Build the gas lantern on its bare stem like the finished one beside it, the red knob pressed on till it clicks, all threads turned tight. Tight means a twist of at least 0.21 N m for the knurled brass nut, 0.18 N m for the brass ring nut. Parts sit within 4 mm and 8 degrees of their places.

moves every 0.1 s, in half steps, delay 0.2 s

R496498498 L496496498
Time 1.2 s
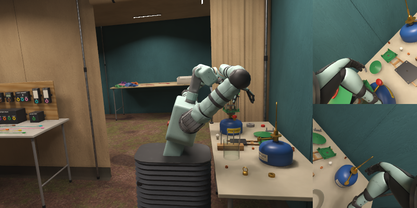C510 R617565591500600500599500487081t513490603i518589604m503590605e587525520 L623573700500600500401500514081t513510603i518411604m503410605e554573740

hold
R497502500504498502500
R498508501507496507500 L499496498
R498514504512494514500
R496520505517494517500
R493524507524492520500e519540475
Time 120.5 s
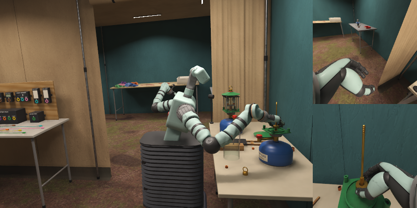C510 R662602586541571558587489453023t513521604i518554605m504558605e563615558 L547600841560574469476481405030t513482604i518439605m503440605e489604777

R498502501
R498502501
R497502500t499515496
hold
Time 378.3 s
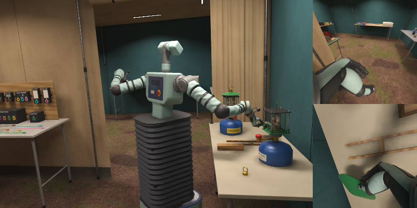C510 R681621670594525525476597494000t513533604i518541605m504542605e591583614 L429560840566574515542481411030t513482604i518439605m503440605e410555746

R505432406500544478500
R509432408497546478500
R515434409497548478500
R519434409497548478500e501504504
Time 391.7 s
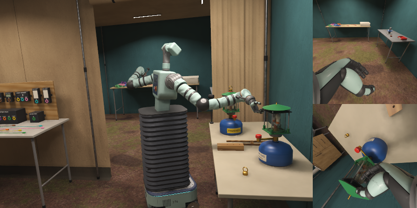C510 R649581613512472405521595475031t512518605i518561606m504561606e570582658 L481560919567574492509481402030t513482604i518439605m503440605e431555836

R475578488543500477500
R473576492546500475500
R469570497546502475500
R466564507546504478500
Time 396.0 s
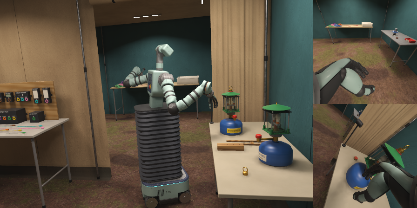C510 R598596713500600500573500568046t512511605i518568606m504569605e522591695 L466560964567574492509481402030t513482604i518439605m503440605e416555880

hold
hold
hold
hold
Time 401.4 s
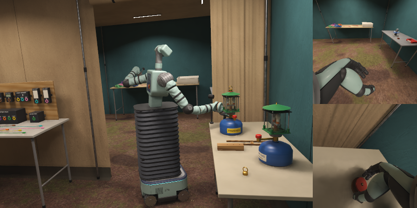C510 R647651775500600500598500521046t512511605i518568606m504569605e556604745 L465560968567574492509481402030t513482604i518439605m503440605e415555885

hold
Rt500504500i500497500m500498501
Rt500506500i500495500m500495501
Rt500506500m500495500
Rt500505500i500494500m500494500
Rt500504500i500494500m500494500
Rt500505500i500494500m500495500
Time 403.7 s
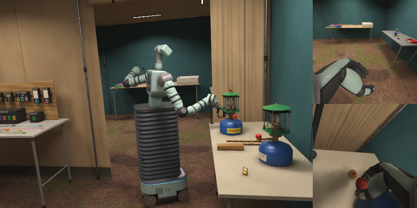C510 R628625766501600499595499532029t512518604i518560605m503559605e543607731 L465560967567574492510481402030t513482604i518439605m503440605e415555885

R493382529497488502500
R501380529497488502500
R507380527498490501500
R515382519498492501500
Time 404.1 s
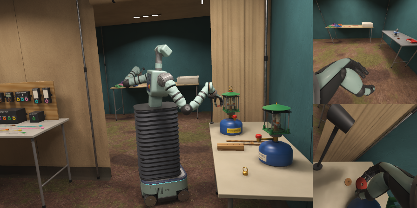C510 R626600772501600497591500541029t512518604i518560605m503559605e556600730 L465560968567574492510481402030t513482604i518439605m503440605e415555885

R527384508498492501500e581418497
R543390492500492503500e572416499
R556398476501494502500e562416501
R569414459e549426507
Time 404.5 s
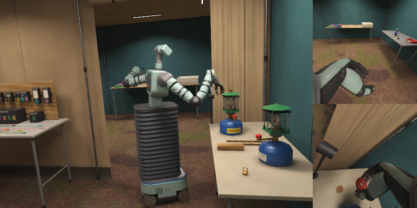C510 R632575774500600496589502546029t512518604i518560605m503559605e573582730 L465560968567574492509481402030t513482604i518439605m503440605e415555885

R579430445502498499500e540436516
R583442437503496500500e535440519
R581452438504498499500e534440520
R568462448
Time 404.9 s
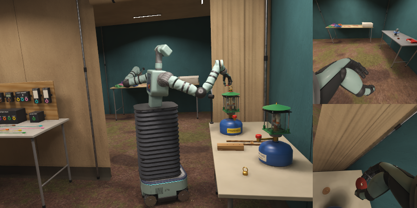C510 R649559763499600498587502549029t512518604i518560605m503559605e583566733 L465560968567574492509481402030t513482604i518439605m503440605e415555885

R554470458500500497500
R535478470500500497500
R521486481
hold
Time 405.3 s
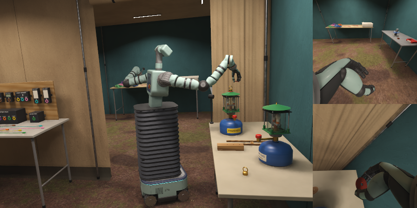C510 R661552754499600500587501550029t512518604i518560605m503559605e588555735 L465560968567574492510481402030t513482604i518439605m503440605e415555885

hold
R500498500
hold
hold
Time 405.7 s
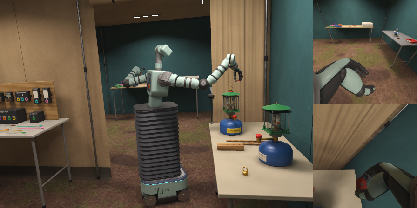C510 R663551753500600500587500549029t512518604i518560605m503559605e588554736 L465560968567574492510481402030t513482604i518439605m503440605e415555885

hold
B501496498
Rt500512498 B503488495
B506479491
B508471487
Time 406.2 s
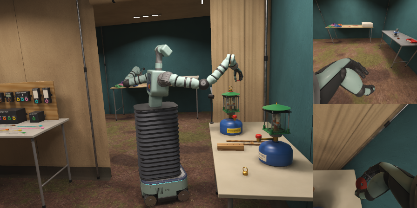C510 R662551752500600499587500549029t512518604i518560605m503559605e589554733 L466560967567574492509481402030t513482604i518439605m503440605e417555883

B510464484
B512457481
B513450478
B514445476
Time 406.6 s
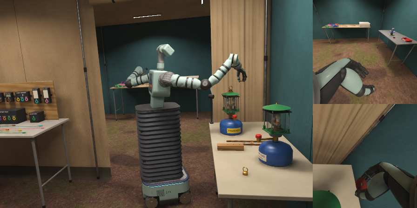C510 R666551730500600500589500545029t511518605i518560605m503559605e591554713 L479560954566574489505481402030t513482604i518439605m503440605e427555872

B516441474
B516438473
B517435472
B517433471
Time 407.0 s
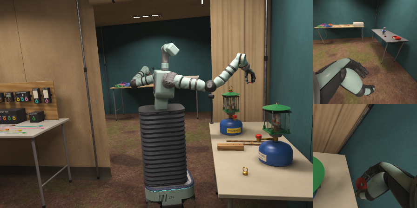C510 R670551694500600500592500538029t511518605i518560605m503559605e594554681 L500560932565574484497481402030t513482604i518439605m503440605e442555853

B517434471
Rt502513497i500491498 B517435471
B516437472
B515441474
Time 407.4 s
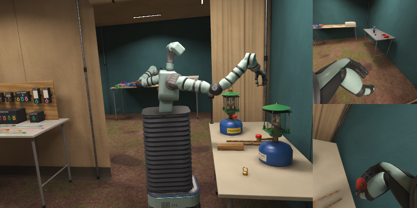C510 R670552650500600500595500530029t511518605i518560605m503559605e594554645 L523559902564574478489481402030t513482604i518439605m503440605e458555829

B514446476
B513451479
B512457481
B510464484
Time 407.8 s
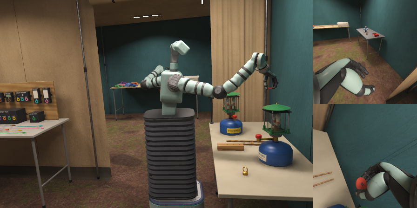C510 R667552612500600500598500522029t512518604i518560605m503559605e591554615 L540559875562574473481481404030t513482604i518439605m503440605e469555808

B508472488
B505480491
B503488495
hold
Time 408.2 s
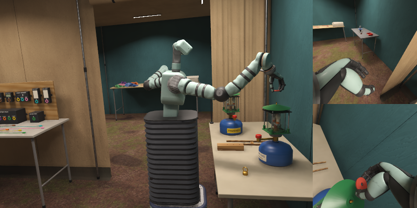C510 R665552590500600500598500518029t512518604i518560605m503559605e588554599 L549559858560574471477481405030t513482604i518439605m503440605e475555797

hold
hold
hold
hold
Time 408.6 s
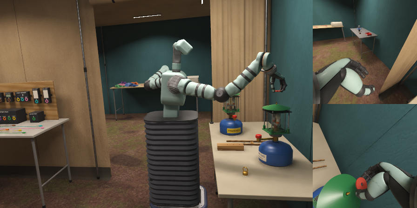C510 R664551589500600500599500517029t512518604i518560605m503559605e588554597 L550560857560574470476481405030t513482604i518439605m503440605e475555796

hold
hold
Rt503512498
hold
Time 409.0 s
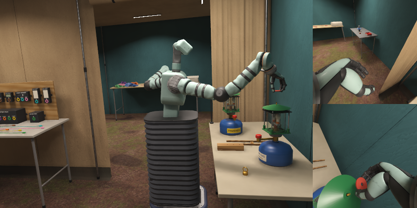C510 R664552588500600500599500517029t512518604i518560605m503559605e588554597 L550560857560574470476481405030t513482604i518439605m503440605e475555796

hold
R494514495502500499500
R489534488503500498500
R489546488503500498500
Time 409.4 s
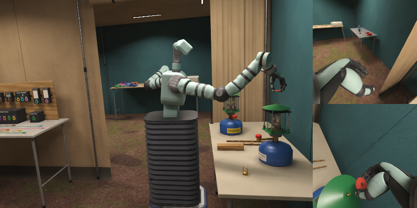C510 R664552589500600500599500517029t513518605i518560605m503559605e588555597 L550560857560574470476481405030t513482604i518439605m503440605e475555796

R490550490503502498500
R494538495
R497522500t500513497
R498508501
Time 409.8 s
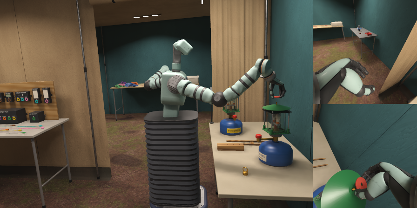C510 R662563586501600502599498516029t513518605i518560605m503559605e584563596 L550560857560574470476481405030t513482604i518439605m503440605e475555796

hold
R497498500
hold
hold
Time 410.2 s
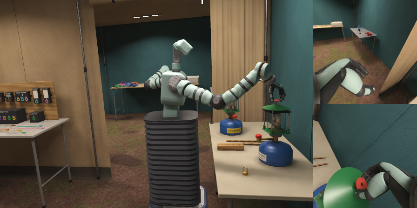C510 R662565586501600502599498516029t512518604i518560605m503559605e583564596 L550560857560574470476481405030t513482604i518439605m503440605e475555796

hold
R500498500498500501500
R500502500494500502500
R499506498494500502500
R499508498496500501500
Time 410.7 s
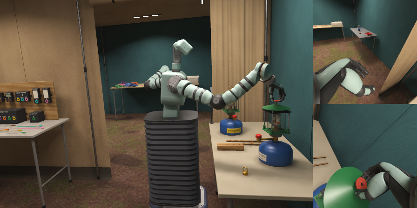C510 R662565586501600500599499516029t512518604i518560605m503559605e583564596 L550560857560574470476481405030t513482604i518439605m503440605e475555796

R498506501
R498506501
R497506500
R497506500
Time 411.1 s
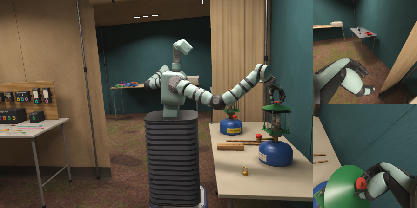C510 R662568586500600498599500516029t512518604i518560605m503559605e583566596 L550560857560574470476481405030t513482604i518439605m503440605e475555796

R500504500
hold
R498498501
hold
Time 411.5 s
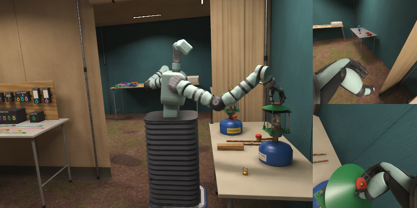C510 R662569586500600498599500516029t512518604i518560605m503559605e582566596 L550560857560574470476481405030t513482604i518439605m503440605e475555796

hold
R499496498t501509498i499493498m500497499
Rt500503500i500498500m500499500
R497494500t500499500i500501500m500501500
R497492495t500499500i500502500m500502500
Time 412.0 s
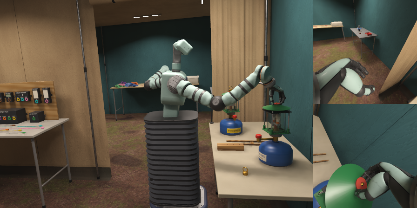C510 R662569586500600498599500516030t512517604i518560605m503559605e582566596 L550560857560574470476481405030t513482604i518439605m503440605e475555796

R496482483t500499500i500502500m500502500
R492472467t500498500i500502500m500503500
R483470444503498500500t500495500i500505500m500506500
R475478422504494502500
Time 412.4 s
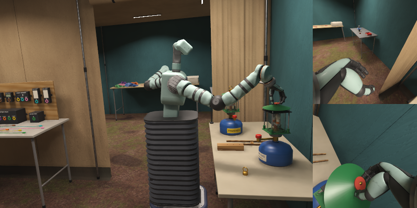C510 R662567583500600498599500517034t512516605i518563606m503561605e582563594 L550560857560574470476481405030t513482604i518439605m503440605e475555796

R466498406504494502500
R460520401504494502500i500501500
R457546410504494502500
R456566426506496501500t501500500
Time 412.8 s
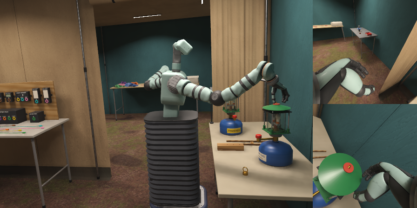C510 R656565565499600502598501520043t512511605i518567606m503567605e579556588 L550560857560574470476481405030t513482604i518439605m503440605e475555796

R457580445503496500500
R461592461503496500500
R462598473
R463602485500498500500
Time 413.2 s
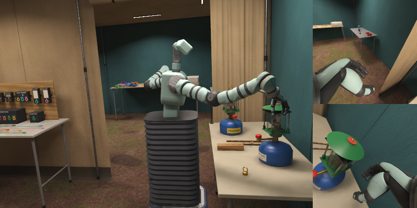C510 R647581551498600506597501524043t513511605i518567606m503567605e573560584 L550560857560574470476481405030t513482604i518439605m503440605e475555796

R463602492
R459602494499500498500e465564510
R454600498
R447596501497502500500
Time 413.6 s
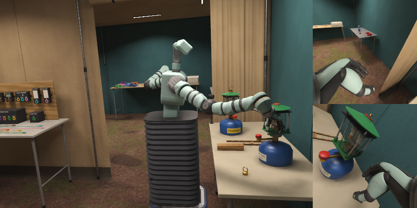C510 R638605547498600506597500526043t513511605i518567606m503567605e565574585 L550560857560574470476481405030t513482604i518439605m503440605e475555796

R435586504496502498500
R424578509496502498500
R414564513496502501500
R411552516496502501500
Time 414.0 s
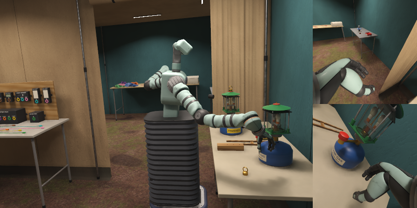C510 R625626547500600504597499524043t513511605i518567606m503567605e550589588 L550560857560574470476481405030t513482604i518439605m503440605e475555796

R427546514496502501500
R448542509
R472530505
R488520504500500500500
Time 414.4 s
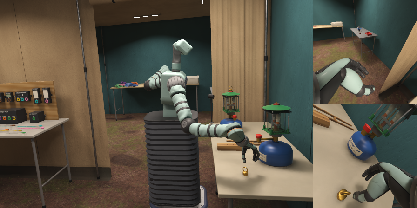C510 R608638550500600501597500523043t513511605i518567606m503567605e535598593 L550560857560574470476481405030t513482604i518439605m503440605e475555796

R497510502
R500502500
hold
R500498500
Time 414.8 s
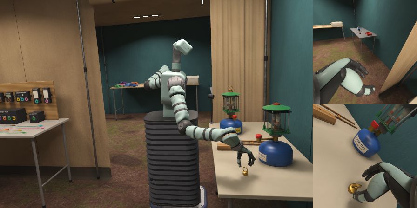C510 R605642551500600501597500523043t513511605i518567606m503567605e533599594 L550560857560574470476481405030t513482604i518439605m503440605e475555796

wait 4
R502498503
hold
hold
hold
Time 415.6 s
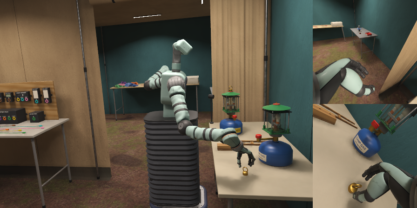C510 R605642551500600501597500523043t513511605i518567606m503567605e533599594 L550560857560574470476481405030t513482604i518439605m503440605e475555796

R504478502e501502502
R507456507499500498500e497500500
R514436520492498491500e483504504
R520424532481496484500e476512512
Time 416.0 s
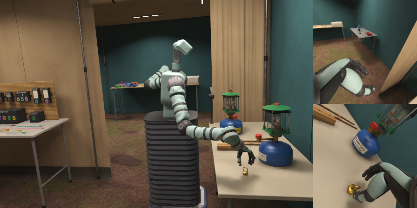C510 R606638551500600500597500523043t513511605i518567606m503567605e533599594 L550560857560574470476481405030t513482604i518439605m503440605e475555796

R528416544477492477500e479518519
R535412551473488472500e487518524
R537412557472484471500e493516525
R535416561475482471500e498514521
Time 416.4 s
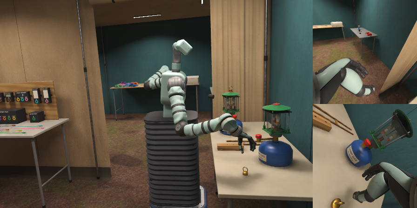C510 R612620560517597483595488529043t513511605i518567606m503567605e529603598 L550560857560574470476481405030t513482604i518439605m503440605e475555796

R531420566478478472500e503512518
R529422570482474474500e506510513
R528426575486470476500e511504505
R528430578490468478500e516498499
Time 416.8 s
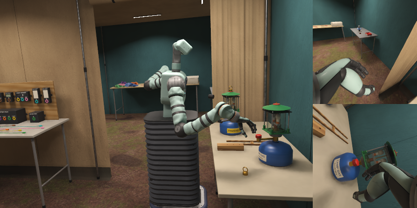C510 R620602574540587472585476547043t513511605i518567606m503567605e529605602 L550560857560574470476481405030t513482604i518439605m503440605e475555796

R534434576493466483500e528490491
R543438572495466486500e543482482
R554442567499466491500e558476479
R561448560498466494500e571470480
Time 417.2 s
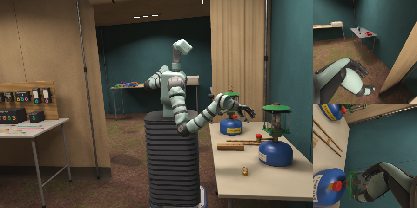C510 R628587591558579478567469568043t513511605i518567606m503567605e535603600 L550560857560574470476481405030t513482604i518439605m503440605e475555796

R561460545499472496500e567470488
R552474529502482499500e557476494
R537484515502490499500
R522494504
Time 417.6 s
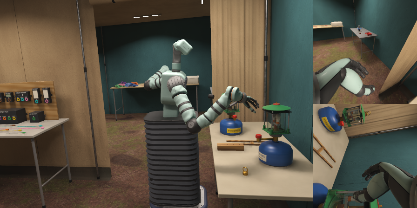C510 R641579602563577490551468580043t513511605i518567606m503567605e550597597 L550560857560574470476481405030t513482604i518439605m503440605e475555796

R512498499
hold
hold
R500498500
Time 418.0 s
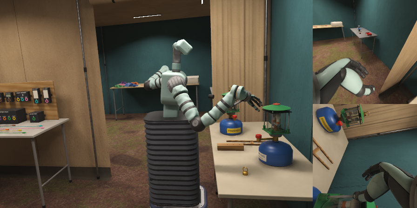C510 R645578603564577492549468581043t513511605i518567606m503567605e553596597 L550560857560574470476481405030t513482604i518439605m503440605e475555796

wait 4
R499498498
hold
hold
hold
R510496500
R520496501
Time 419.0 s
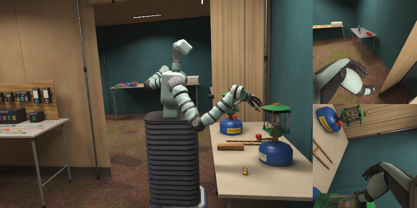C510 R645578603564577492549468581043t513511605i518567606m503567605e553596597 L550560857560574470476481405030t513482604i518439605m503440605e475555796

R520498501
R514498500
R508498501
R505496504
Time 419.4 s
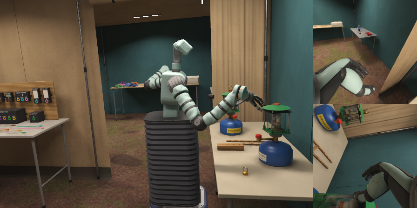C510 R649578603564577492549468581043t513511605i518567606m503567605e556595598 L550560857560574470476481405030t513482604i518439605m503440605e475555796

R505496504
R503498505
R502498503
R502498503t499501500
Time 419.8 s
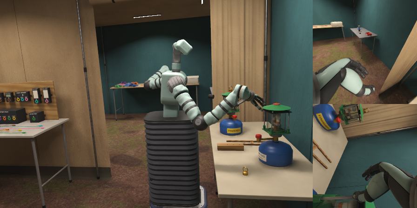C510 R650578604564577492549468581043t513511605i518567606m503567605e557595598 L550560857560574470476481405030t513482604i518439605m503440605e475555796

hold
hold
hold
hold
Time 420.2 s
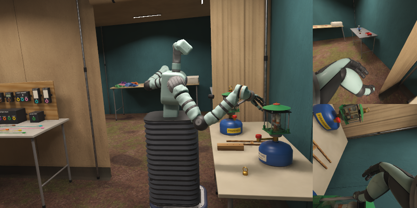C510 R650578604564577492549468581043t513512605i518567606m503567605e557595598 L550560857560574470476481405030t513482604i518439605m503440605e475555796

R492496499
R483494500
R474496501
R466498500e476510497
